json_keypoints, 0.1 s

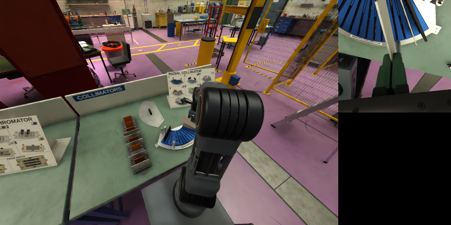R 343 -205 164, 1 0 -100, 46 -89 1, 1. Base. Camera 13 130 675, 63 -32 -71, -45 -89 0
{"arm": {"points": [342.0, -204.9, 283.8, 338.3, -196.1, 163.8, 347.7, -214.5, 163.9]}, "base": [0.0, 0.0, 0.000]}

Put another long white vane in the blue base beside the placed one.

{"arm": {"points": [338.8, -204.6, 245.8, 334.8, -196.5, 125.7, 344.1, -214.7, 125.9]}}
